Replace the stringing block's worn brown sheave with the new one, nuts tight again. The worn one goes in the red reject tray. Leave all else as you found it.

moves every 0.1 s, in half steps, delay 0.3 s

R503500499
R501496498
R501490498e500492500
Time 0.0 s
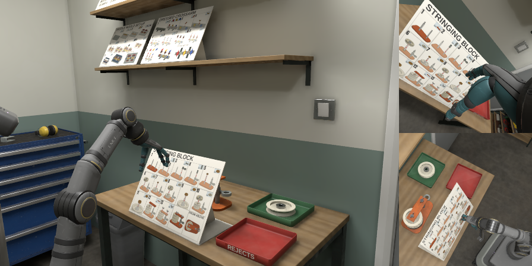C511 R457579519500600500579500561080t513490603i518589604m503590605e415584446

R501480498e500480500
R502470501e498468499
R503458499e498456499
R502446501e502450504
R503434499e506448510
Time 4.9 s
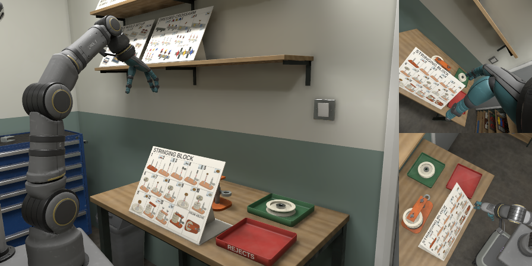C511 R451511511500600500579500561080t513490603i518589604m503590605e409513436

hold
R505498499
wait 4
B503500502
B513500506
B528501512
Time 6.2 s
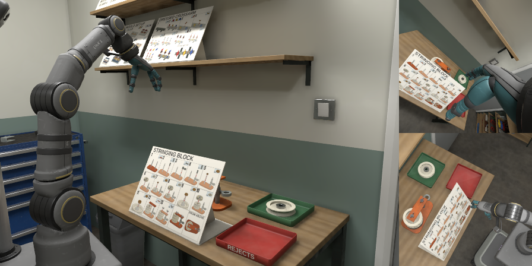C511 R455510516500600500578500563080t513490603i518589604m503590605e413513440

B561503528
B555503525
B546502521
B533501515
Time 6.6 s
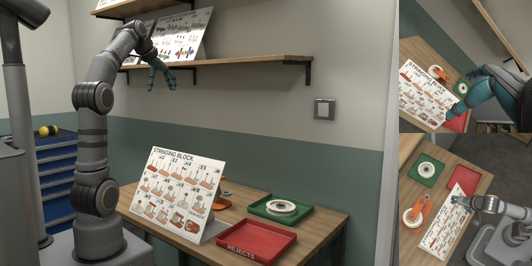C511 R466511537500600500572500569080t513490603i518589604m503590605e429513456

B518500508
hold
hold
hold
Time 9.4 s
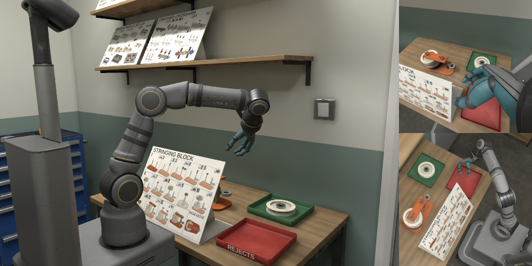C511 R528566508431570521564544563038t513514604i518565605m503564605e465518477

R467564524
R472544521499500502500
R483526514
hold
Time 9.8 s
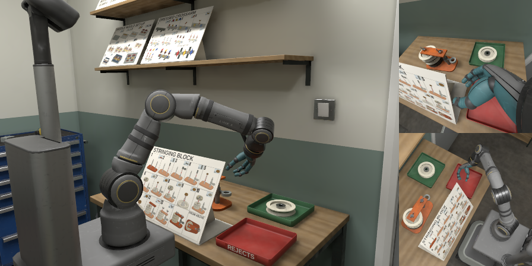C511 R526583509425561525561549563038t513514604i518565605m503564605e471522480

hold
hold
hold
hold
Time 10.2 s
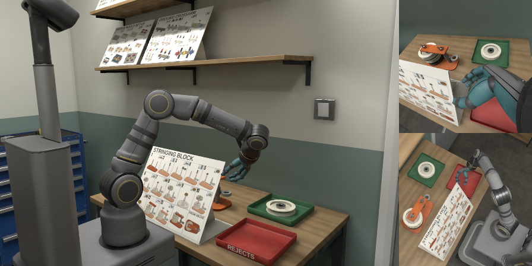C511 R523587511425561524560550562038t513514604i518565605m503564605e470521480

hold
R492506504t500505500i500495500m500496500
R479514506
R463528511m500496500
R450538513500498500500t500504500i500496500m500496500
R447542513i500498500m500499500
R450540513t501513497i500491498m500496499
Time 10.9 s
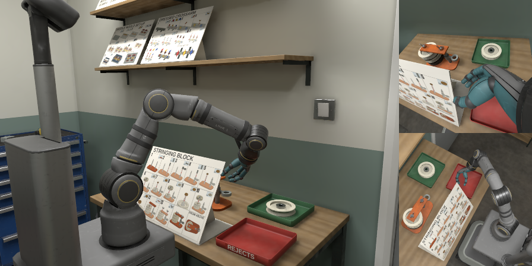C511 R522588512425561524560550562032t513517604i518561605m503562605e469521480

R460532511t500499500i500499500m500501500
R470524509t500509498i500494499m500496499
R482514506t499495501i500504501m500500501
hold
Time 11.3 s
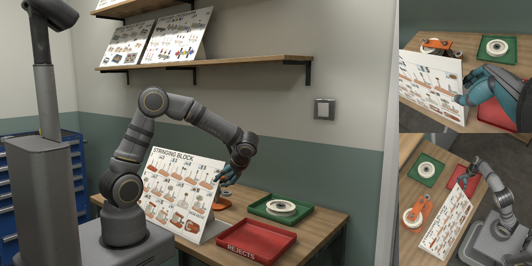C511 R515594514425561524560549563023t513522604i518557605m504559605e465519479

Ri500504501
hold
hold
hold
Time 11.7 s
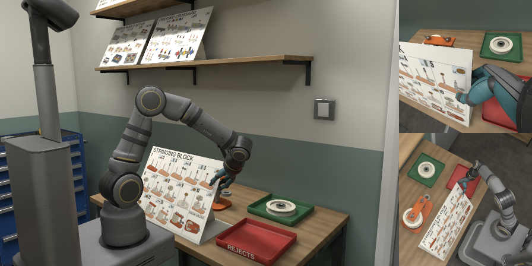C511 R511597515425561524560549563018t513525603i518555605m504557605e464518479

hold
R500500500
hold
R499500502
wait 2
Rt500504501i500494500m500495500
hold
Rt500504500i500494500m500495500
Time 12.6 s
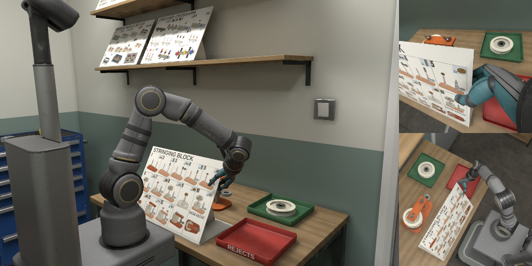C511 R510597515425561523560550563024t512521604i518558605m504558605e463518479

Rt500506500i500494500m500495500
Rt500506500i500494500m500495500
Ri500494500m500495500
Rt500505500i500493500m500494500
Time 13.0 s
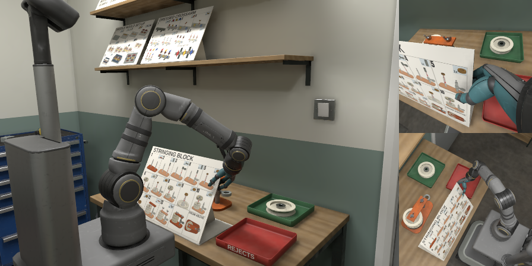C511 R510597515425561523560550563015t513525605i518552606m504553605e463518479

Rt500506500i500494500m500494500
Rt500506500i500498499m500494500
Rt500504499i500498499m500498499
Rt501510496i499492497m500497498
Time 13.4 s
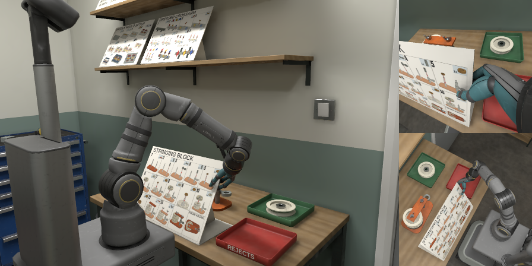C511 R510597515425561523560550563004t513530605i518546606m504547606e463518479

Rt502519491i498485494m500494496
Rt503524488i498481492m501492495
hold
Ri495483492
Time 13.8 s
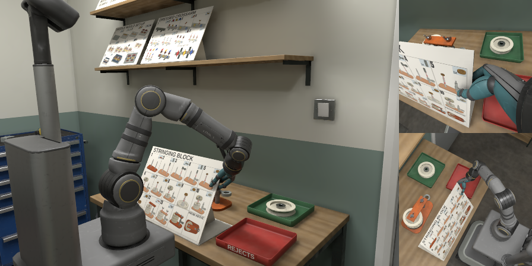C511 R510597515425561523560550563000t513533605i518544606m503544606e463518479

R497498503
R495498506
R490498509
R488500511
R488500511
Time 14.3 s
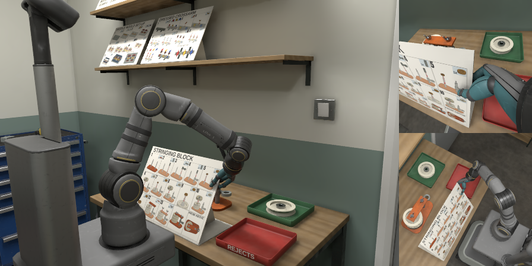C511 R510597515425561524560550563000t512533604i518543606m505543605e463518479

R490500509
hold
hold
hold
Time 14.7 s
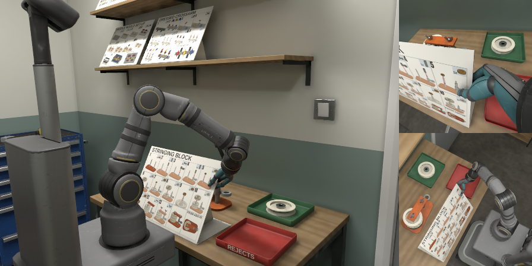C511 R509597517425561524560550563000t512533604i518543606m505543605e462518478

hold
R495498506
R487498513
R475498524
R465498533
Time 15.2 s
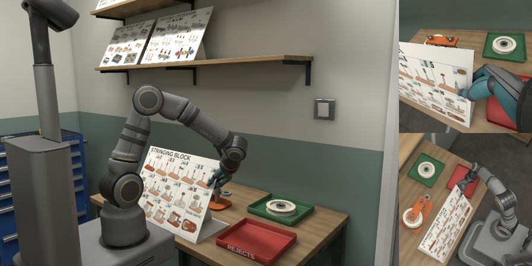C511 R508597517425561524560550563000t512533604i518543606m505543605e462517478

R451500543
R441500552
R429500563
R421498570t504524489m499494497
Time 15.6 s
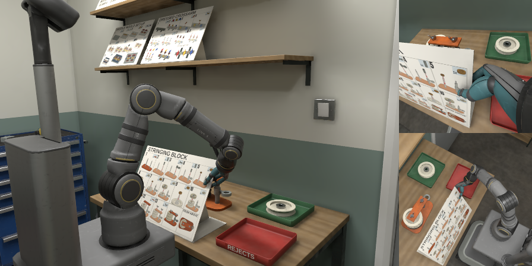C511 R505597520425561524560550563000t512533604i518543606m505543605e460517477

R416498576
R415498578
R414500579
R412500578
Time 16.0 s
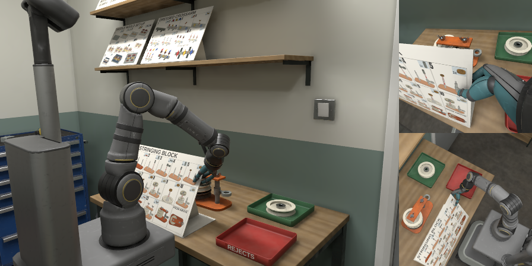C511 R495597529425561523560550563000t512533604i518543606m504544605e454515475

R412500578
R412500578
R412500578
R413500576
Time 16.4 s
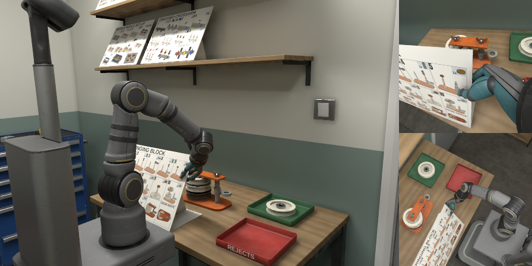C511 R480597542425562523560550563000t512533604i518542606m503544605e450514473

R419500573
R424500567
R434500557
R445500548
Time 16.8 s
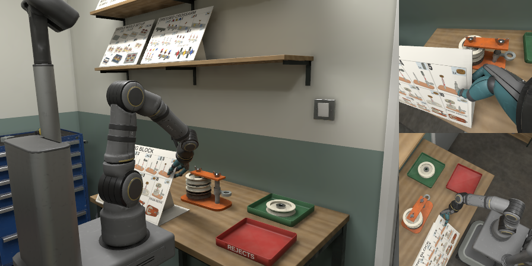C511 R467597554425562523560550563000t512533604i518542606m503544605e447513473

R459500536
R471498528
R483500517
hold
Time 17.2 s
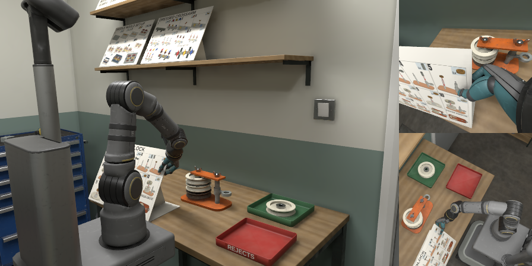C511 R457597562425562523560550563000t512533604i518542606m503544605e446514476

hold
hold
Rt504519492i499488495m501495498
Rt501506498i500496498m500498499
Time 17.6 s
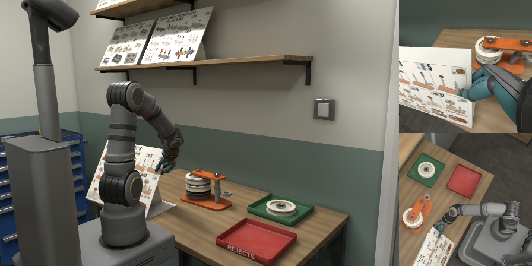C511 R454597565425562523560550563000t512533604i518542606m503544605e446514477

Rt500499500i499500500m500501500
R500498500t499499500i497501500
Rt499498500i499502500m500502500
Rt500498500i500502500m500502500
Rt500495500i500510501m500506500
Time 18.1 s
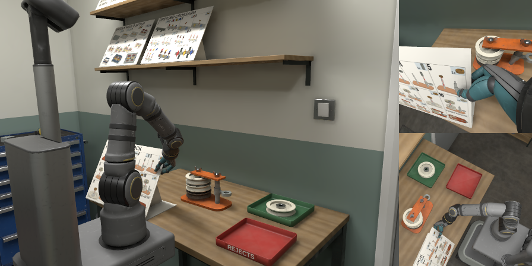C511 R454597565425561523560550563000t512532605i519543606m503545605e446514477

Rt501489499i500517499m500511500
Rt501485500i500522499m500514500
Rt501486500i500518498m500515500
Rt500491500i500511499
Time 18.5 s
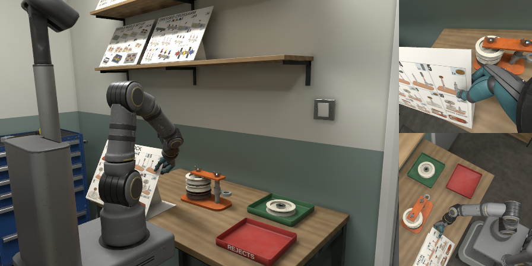C511 R454597565425561523560550563004t512529605i518544606m503547605e446514477

Rt500496500i500503500
hold
hold
hold
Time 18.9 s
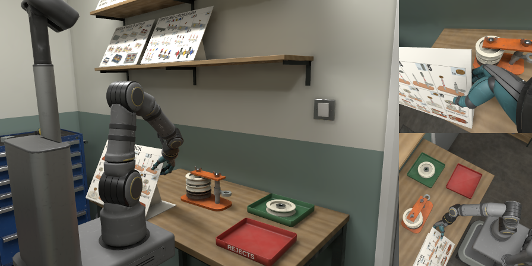C511 R454597565425561523560550563035t513515605i518564605m503562605e446514477

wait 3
R504498498
R511494496
R520486491
R535474483
R552464475500498497500
R564454470498494490500
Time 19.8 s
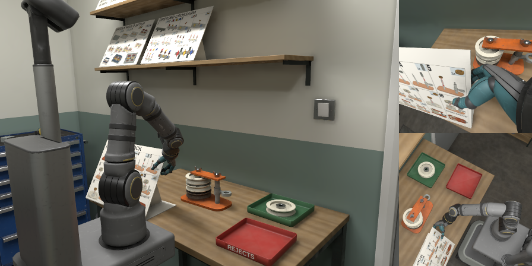C511 R454597565425561523560550563040t513513605i518565605m503566605e446514477

R574450470494488479500
R585452479491484470500
R590460492489480463500
R594470505488478459500
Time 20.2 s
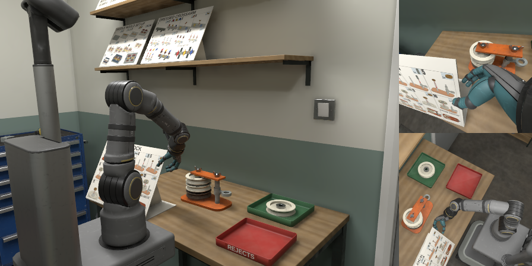C511 R462592562426563522560548564040t513513605i518565605m503566605e446513474

R597480515488478459500
R596486522487478456500
R596490525489478457500
R595492527487476456500
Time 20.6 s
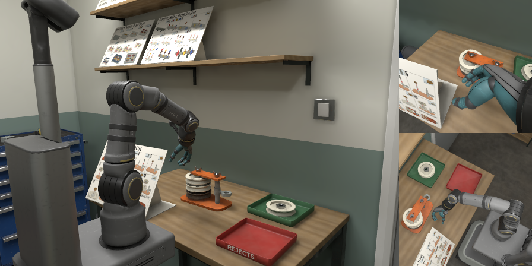C511 R475586560437577511562540568040t513513605i518565605m503566605e447514474

R596492528489476457500e518518554
R596492528489476457500
R594492528489476457500
R586494525490478458500
